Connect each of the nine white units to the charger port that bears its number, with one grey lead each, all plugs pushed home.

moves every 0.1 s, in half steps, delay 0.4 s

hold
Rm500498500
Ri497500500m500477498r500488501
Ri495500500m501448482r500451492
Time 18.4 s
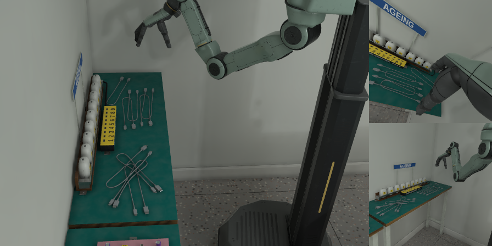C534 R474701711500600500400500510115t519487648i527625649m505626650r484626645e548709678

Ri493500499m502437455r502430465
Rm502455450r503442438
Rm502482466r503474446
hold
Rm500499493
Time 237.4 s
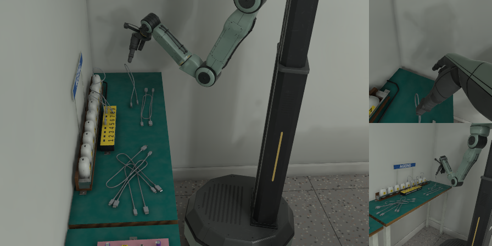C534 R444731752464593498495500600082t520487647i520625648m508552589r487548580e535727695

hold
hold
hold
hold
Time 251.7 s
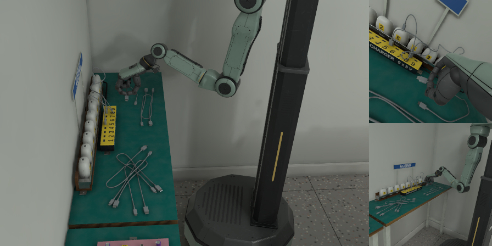C534 R442759696480598494404479484000t523546629i526563631m508554576r487551568e560735683

R488476457528468530500
R488478457530468530500
R486478457530470530500
R486480457528470530500
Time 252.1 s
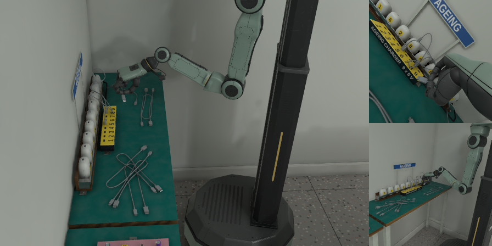C534 R438753687457590509418465455000t523546629i526563631m508554576r487551568e565735680

R486482457528468530500
R484484460530468530500
R484486460530468530500
R485486462531468532500
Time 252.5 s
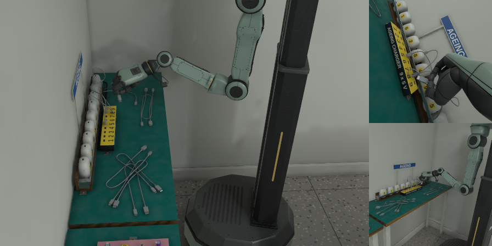C534 R434747677435574516440463429000t523546629i526563631m508554576r487551568e569735679

R485488464531468532500
R483492466530468530500
R482494468530468530500
R482496474530470528500
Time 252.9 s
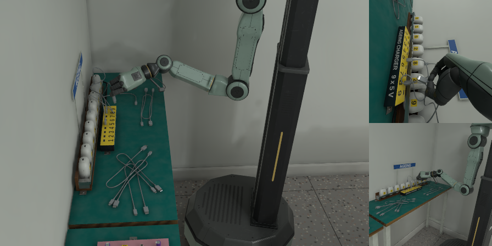C534 R430743668416553513468471410000t523546629i526563631m508554576r487551568e568735679

R486500486523478521500
R491504495514486512500
R496504499507492507500
R498502498503496504500
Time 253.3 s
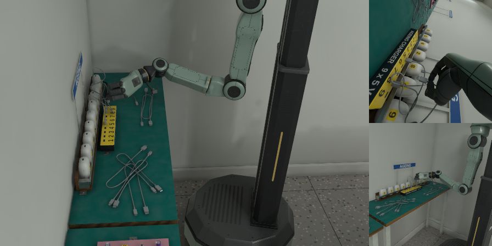C534 R425740661405530501495490401000t523546629i526563631m508554576r487551568e564735680

hold
hold
hold
R500500500502500500500
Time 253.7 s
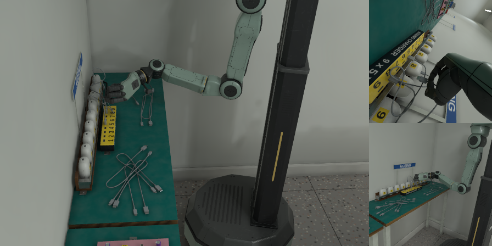C534 R424741660403523496503497400000t523546629i526563631m508554576r487551568e561735680

hold
hold
hold
hold
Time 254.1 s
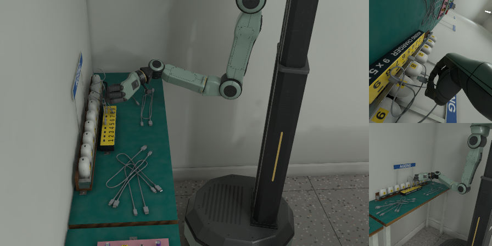C534 R424741659403523496503497400000t523546629i526563631m508554576r487551568e561735680

hold
R500516502500500498500
R500532502501500496500t502509496
R500546500503500495500
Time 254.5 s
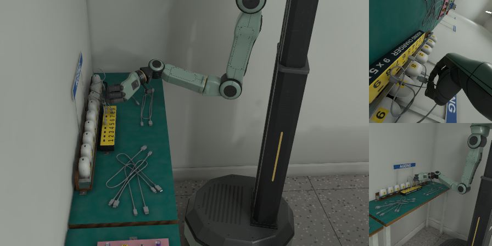C534 R424741659403523496503497400000t523546629i526563631m508554576r487551568e561735680

R500554500
R500546500
R500532502
R500520500
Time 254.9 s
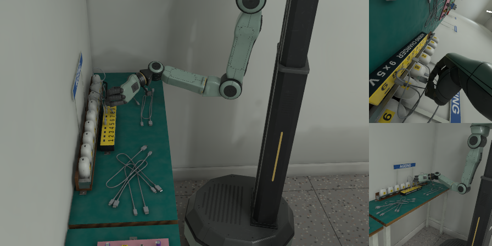C534 R424747660403526496503499400000t523546629i526563631m508554576r487551568e561735680

R500514500
R500510500
R500512500
R500512500
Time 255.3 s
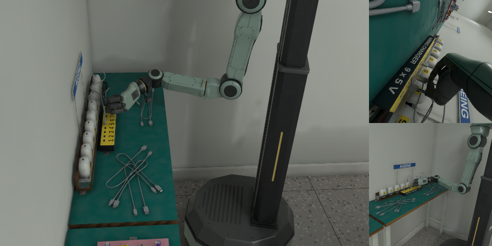C534 R424755660403526496503499400000t523546629i526563631m508554576r487551568e562735680

R500512500t501509496
R500512500
hold
hold
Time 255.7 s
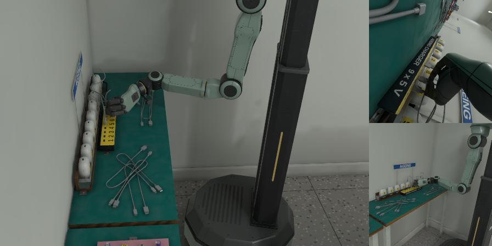C534 R424757660403526496503499400000t523546629i526563631m508554576r487551568e561735680

R498518500t502513493i502486492
R496522503t503517490i503483488
R494528503t503518489i503482488
R494530501
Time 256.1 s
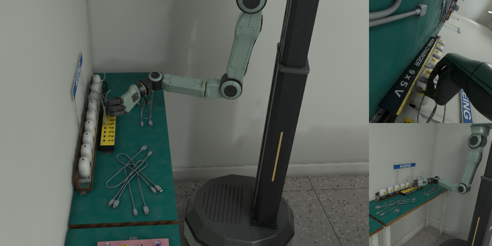C534 R424757660403526496503499400000t522546629i526564631m508554576r487551568e561735680

R496532501
R496532503
hold
hold
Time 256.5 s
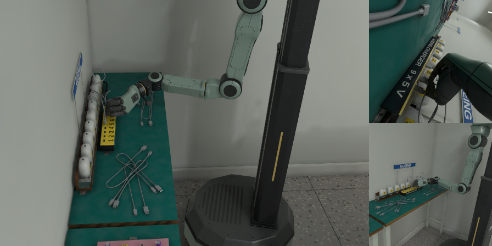C534 R424759660403525496503498400000t521547629i525564631m508554576r487551568e561735680

hold
R498518500502500498500
R498510500i504482488
R496504501t503513492i503487491m500500503r500499502
R496500501t502506497i501495496m500498508r500497507
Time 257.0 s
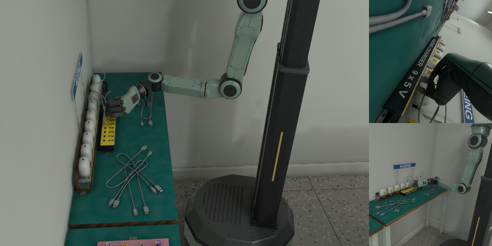C534 R424759660403525496504498400000t521547628i525564631m508554576r487551568e560735680

R498498500t501497500i500505499m500499511r500498508
R498496500t501493500i499510499m500500505r500499507
Rt500491501i498511500m500500503r500500506
Ri499506500m500500503
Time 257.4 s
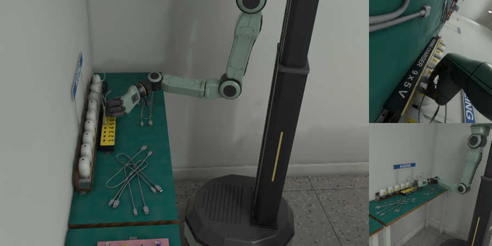C534 R423759660404527496504499400000t521547628i525564631m508553578r487551569e561735680

Ri500501500
Rm499500503
hold
Rt500499500
